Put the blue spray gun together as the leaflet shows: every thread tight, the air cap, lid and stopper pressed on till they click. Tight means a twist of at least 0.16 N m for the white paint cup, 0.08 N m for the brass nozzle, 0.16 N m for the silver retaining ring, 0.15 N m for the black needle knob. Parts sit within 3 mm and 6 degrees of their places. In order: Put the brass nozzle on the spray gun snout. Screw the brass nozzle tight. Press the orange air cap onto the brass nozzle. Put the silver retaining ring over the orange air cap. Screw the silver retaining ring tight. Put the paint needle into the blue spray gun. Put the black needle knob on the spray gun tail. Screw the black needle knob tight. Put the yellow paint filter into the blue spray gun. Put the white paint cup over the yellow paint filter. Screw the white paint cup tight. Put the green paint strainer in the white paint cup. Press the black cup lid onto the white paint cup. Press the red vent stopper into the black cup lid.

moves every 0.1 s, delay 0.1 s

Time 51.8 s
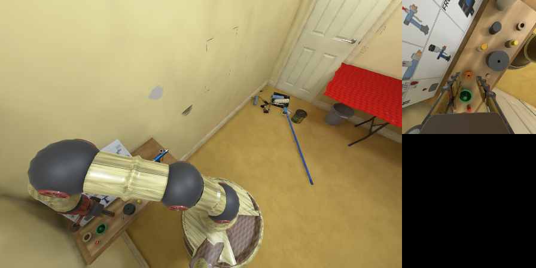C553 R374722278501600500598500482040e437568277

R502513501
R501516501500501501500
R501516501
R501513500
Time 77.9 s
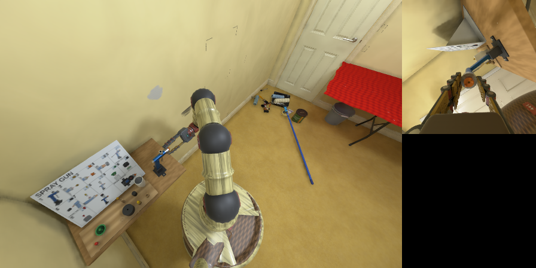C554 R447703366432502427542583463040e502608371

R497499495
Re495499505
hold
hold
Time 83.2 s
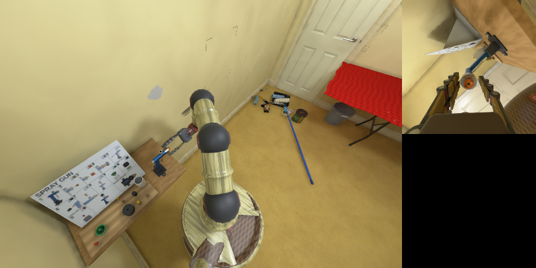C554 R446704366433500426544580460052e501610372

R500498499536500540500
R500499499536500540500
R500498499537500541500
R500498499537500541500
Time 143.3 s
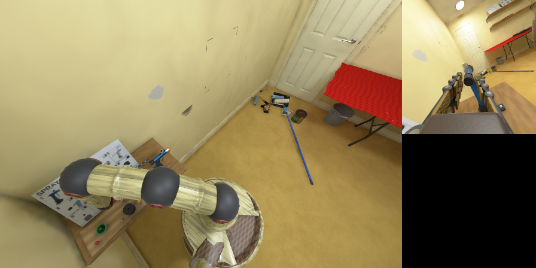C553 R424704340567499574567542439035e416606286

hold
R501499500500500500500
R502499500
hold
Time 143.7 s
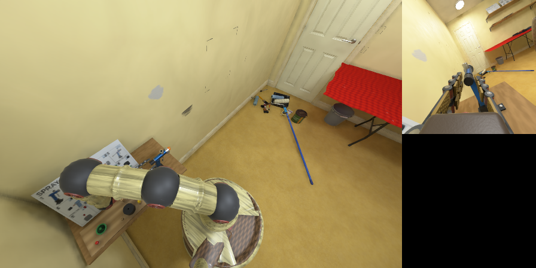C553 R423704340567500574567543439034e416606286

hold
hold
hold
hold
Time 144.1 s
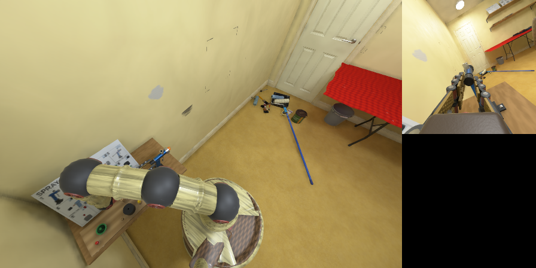C553 R424704340567500574567543439023e416606286

hold
R502499500503500503490
R502499500516500517500
R502499500529500533500
R502499500536500540500
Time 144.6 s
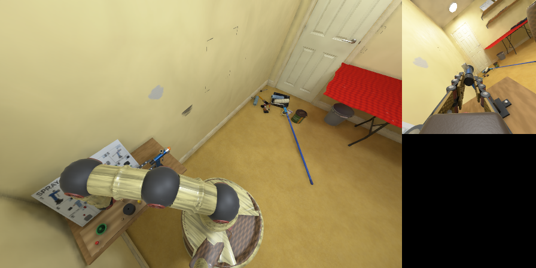C553 R424704341567499574558563448023e416606286

R502499500537500541500
R502499500537501541500
R502499500537501541500
R502499500537500541500
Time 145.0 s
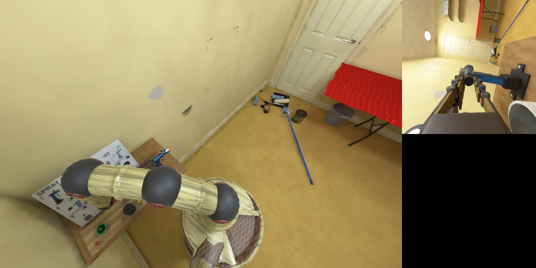C553 R423704341567499574504600497023e417606286

R502499500537500541500
R502499500537500541500
R502499500537500541500
R502499500537501541500
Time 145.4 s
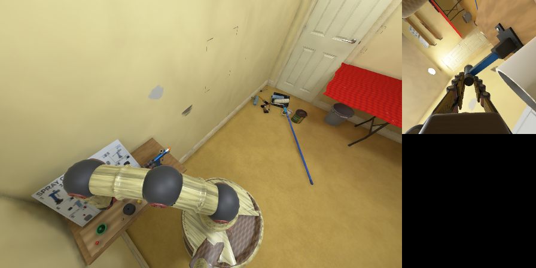C553 R424703341567499574448571548023e418606286

R502499500537501541500
R502499500537500541500
R502499500537500541500
R502499500536500541500
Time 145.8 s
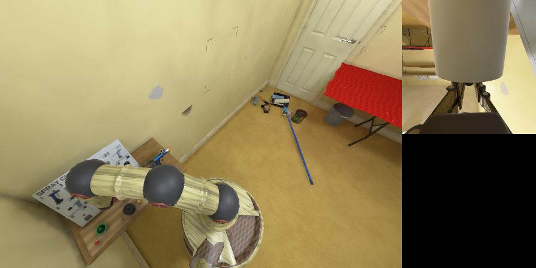C553 R423703341567499574426495567023e419607285

R502499500536500541500
R502499500537500541500
R502499500537500541500
R502499500537500541500
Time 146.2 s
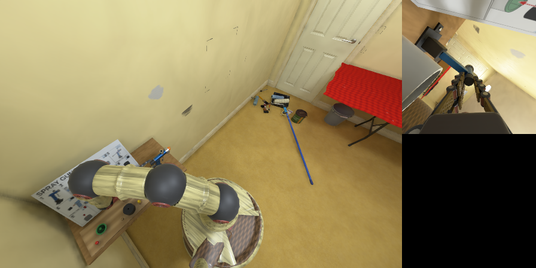C553 R424703341567499574453422542023e420608285

R502499500537500541500
R502499500537500541500
R502499500537500541500e500504500
R502499500537500541500
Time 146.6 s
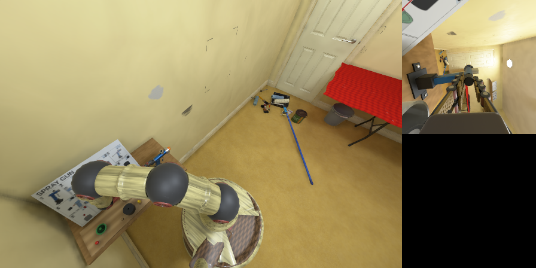C553 R424704341567499574511401489023e422609285

R501499500537500541500
R502499500537500541500
R502499500537500541500
R502499500537500541500
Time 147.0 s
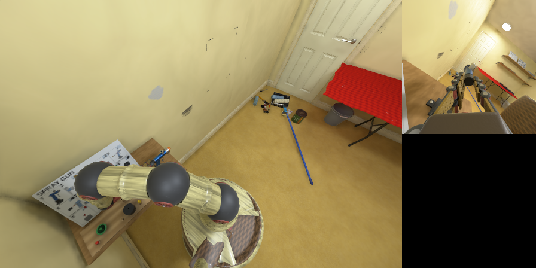C553 R424704341567499574562445443023e423610285

R502499500534500538500
R502499500521500524500
R502499500508500509500
hold
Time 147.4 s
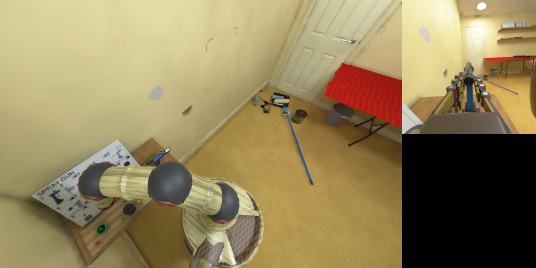C553 R424704341567499574574502433023e425611285

hold
R502498500499500500512
hold
hold
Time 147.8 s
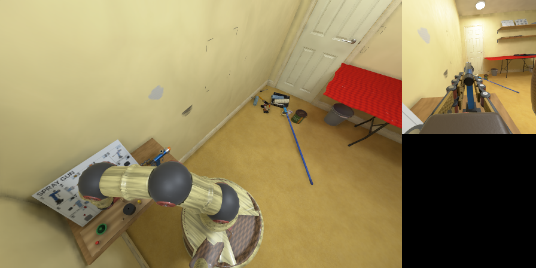C553 R424704341567500574574503433023e426610285

hold
R501498500
hold
R501499500498500497500
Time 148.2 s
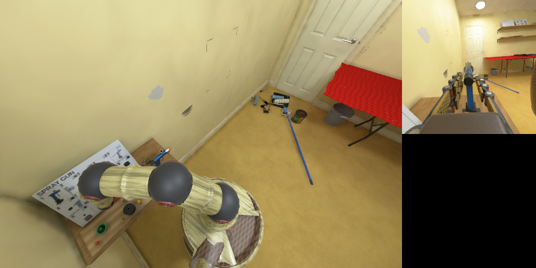C553 R424704341567500574574502433035e425610285

R501499500485500483500
R501498500471500468500
R501498500465500462500
R502499500464500461500
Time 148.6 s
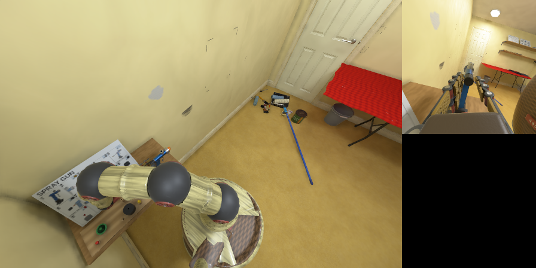C553 R424704341567500574567460438035e424610285

R501498501464500460500
R502498501464500460500
R502499500464500461500
R501499500464500461500
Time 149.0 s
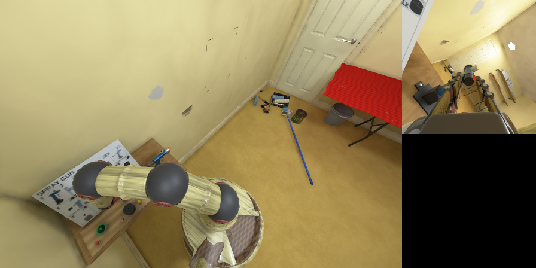C553 R424704341568500574524406477035e422609285

R501498500464500460500
R502498500464500460500
R501498500464500461500
R501499500464500461500
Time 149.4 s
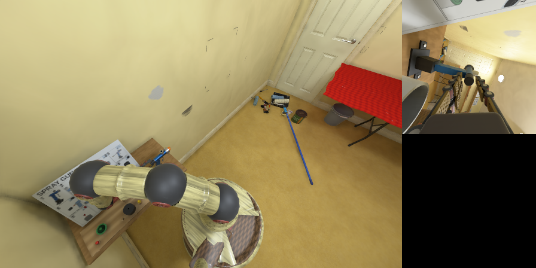C553 R424704341568500574466411531035e421608285

R501499501464500461500
R502498501464499461500
R502498500464499460500
R502499499464500460500
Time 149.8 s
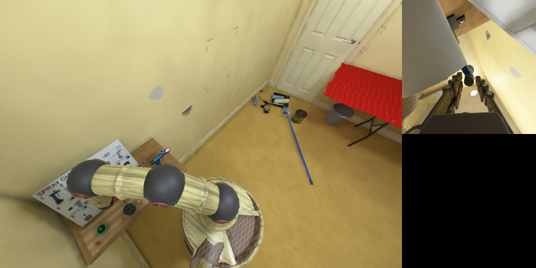C553 R424704341567500574429472565035e419607286

R501499500464500461500
R501498501464500461500
R502499500464500460500
R502499500467500463500
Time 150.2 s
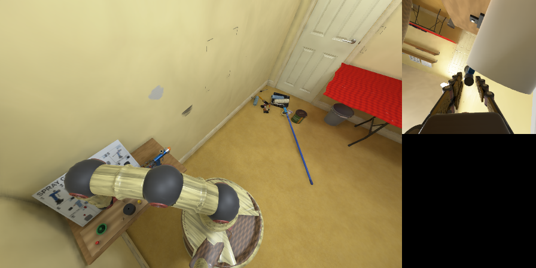C553 R424704341568500574437551558035e418607286

R501498500479499478500
R501498500492500493500
R501498500499500499500
hold
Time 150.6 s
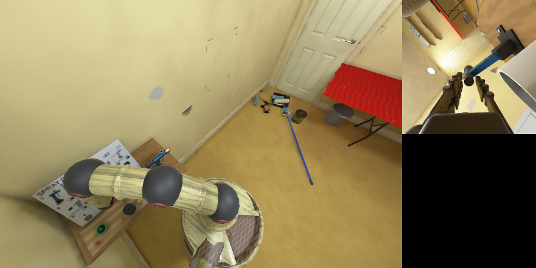C553 R424704341568500574455579541035e417607286

R501499500500500500482
hold
hold
hold
hold
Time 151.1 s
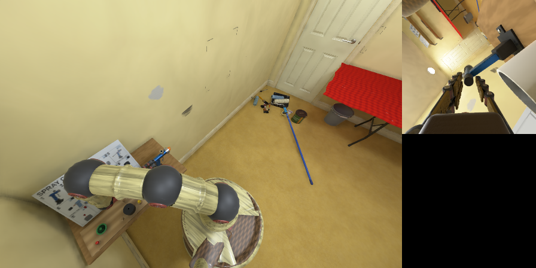C553 R424704341568500574455579541035e417607286

hold
hold
hold
hold
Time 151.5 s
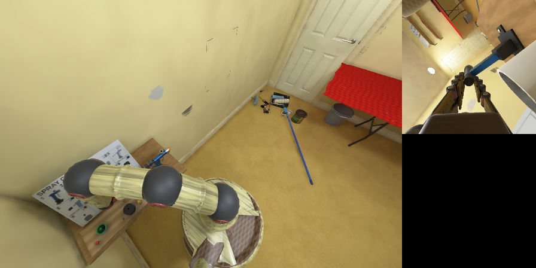C553 R424704341568500574455579541024e417607286

R502499500500500501490
R502499500503500503500
R502499500516500517500
R502499501530500533500
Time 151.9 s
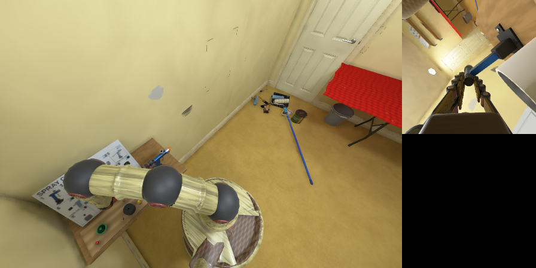C553 R424704341567499574451575545024e417607286

R502498501536500540500
R502498500537500541500
R502498500537500541500
R502498500537500541500
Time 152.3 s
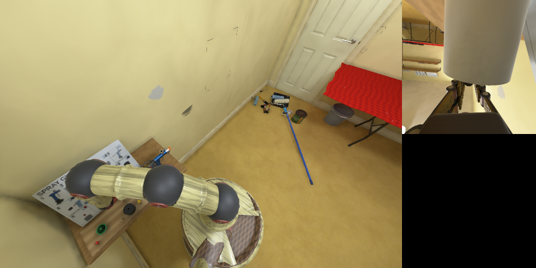C553 R424704341567499574426504567023e419607286

R502498500537500541500
R502498500537500541500
R502498500537500541500
R502498500537500541500
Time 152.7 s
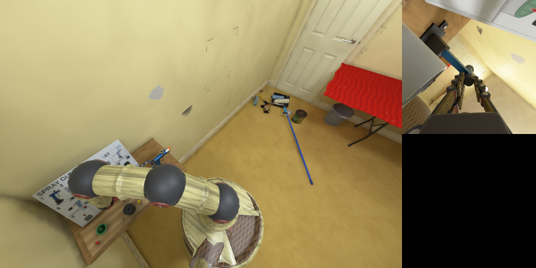C553 R424704341567500574448429547023e420608285

R502498500537500541500
R502499500537500541500
R502499500537500541500
R502499500537500541500
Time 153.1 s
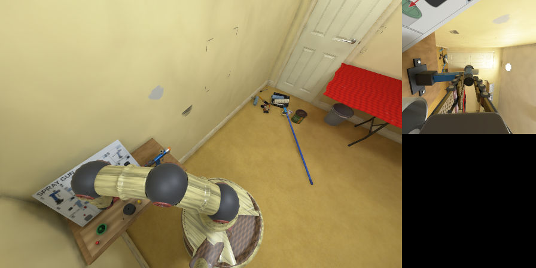C553 R424704341567500574504400496023e422609285

R502499500537501541500
R502499500537501541500
R502499500537500541500
R502499500536500540500
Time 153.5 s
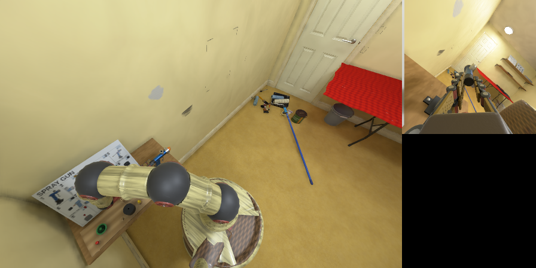C553 R424704341567500574558438447023e424609285

R502499500528500531500
R502499500519500522500
R502498500513500514500
R502498500509500510500
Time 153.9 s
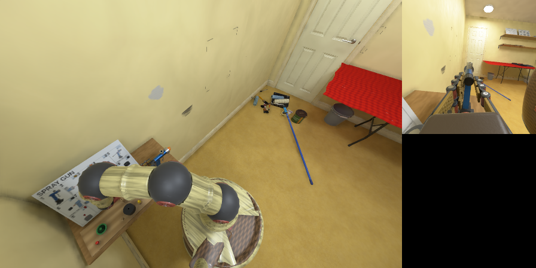C553 R424704341567500574573488433024e425611285

R502498500506500507500
R502499500504500505500
R502499500503500503500
R502499500502500503500
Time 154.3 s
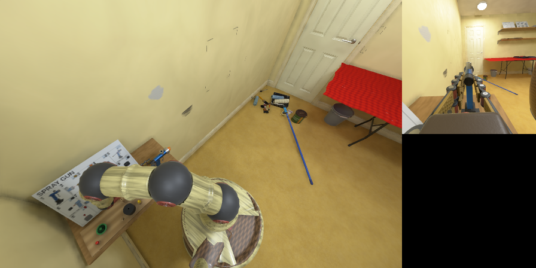C553 R424704341567499574574500433023e426611285

hold
Re494503500
hold
hold
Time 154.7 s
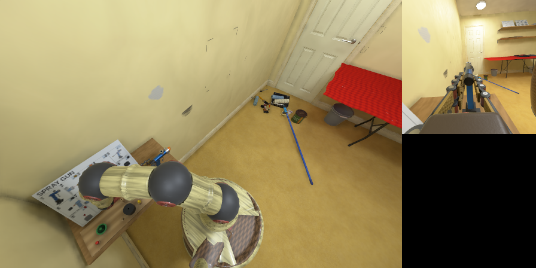C553 R424704341567500574574502433023e426611285

R502498500500500500513
hold
hold
hold
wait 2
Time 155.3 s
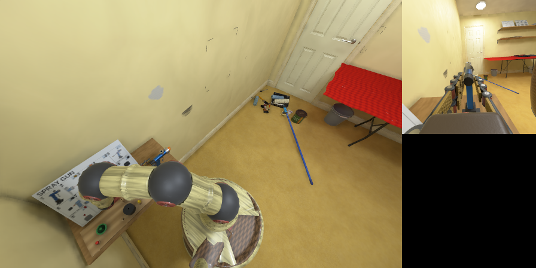C553 R424704341567500574574502433032e425610285

hold
hold
R500499501488500487500
R500499501475501473500
R501499501470501467500
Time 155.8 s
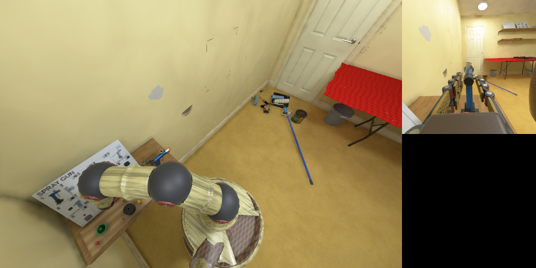C553 R424704341567500574574491433036e425610285

R501499500469500466500
R501498500469499466500
R501498500471500469500
R502499500482500481500
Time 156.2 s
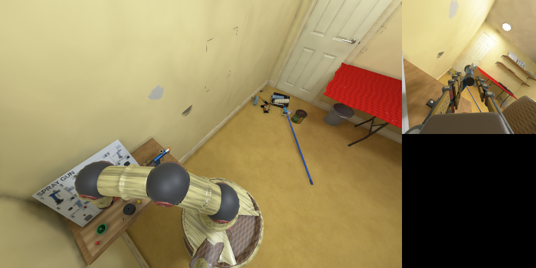C553 R423704341568499574552430452036e423610285

hold
R501498500499500499500
hold
hold
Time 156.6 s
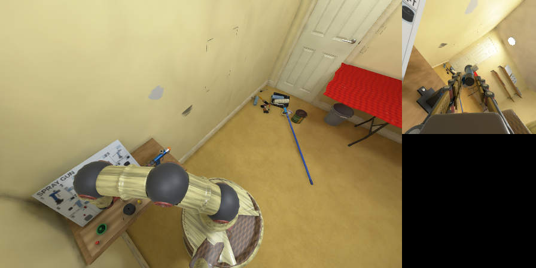C553 R423704341568500574538415465036e423609285

R502498500500500501481
hold
hold
hold
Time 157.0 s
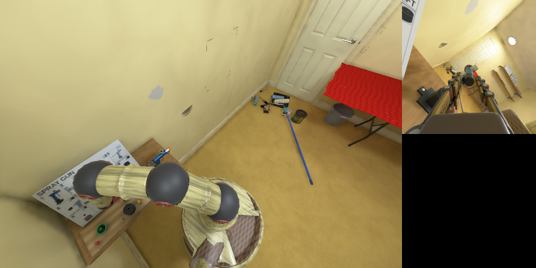C553 R424704341568500574539415465036e423609285

R501499501
hold
hold
hold
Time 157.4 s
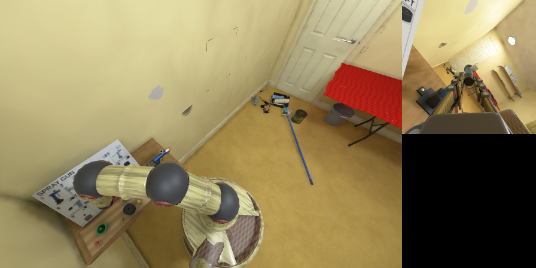C553 R423704341568500573539415464024e422609286

R501499501502500503500
R501499501514500515490
R501500501527500529500
R500499501533500537500
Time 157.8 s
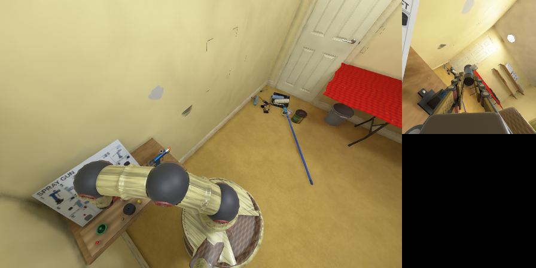C553 R424704341568500573545422457024e423610286

R499497502533499537500
R499496502527499529500
R500497501520499521500
R500499501513500514500
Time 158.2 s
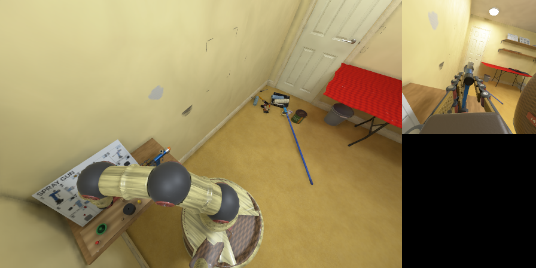C553 R423704341568500573571477434024e424610286

R500499501509500510500
R500499501506500508500
R501499501505500505500
R501499501503500504500
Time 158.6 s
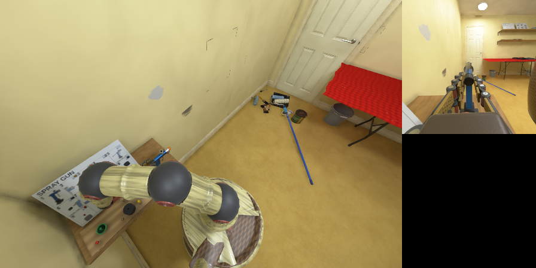C553 R423704341568500573573498432024e425611286

R501499501502499503500
hold
hold
R500499501502500502500
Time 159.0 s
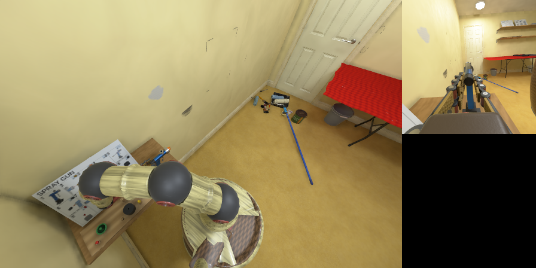C553 R423704341568500573573502432023e425611286

R500499501503500503500
hold
hold
R500499501501499502513
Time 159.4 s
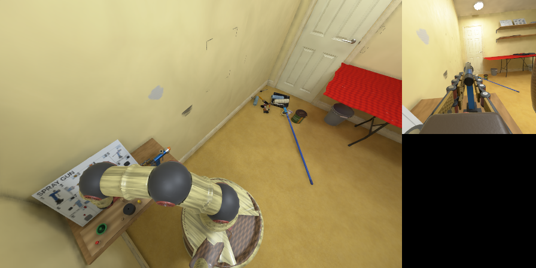C553 R423704341568499573573505432023e425611286

hold
hold
hold
R501499500
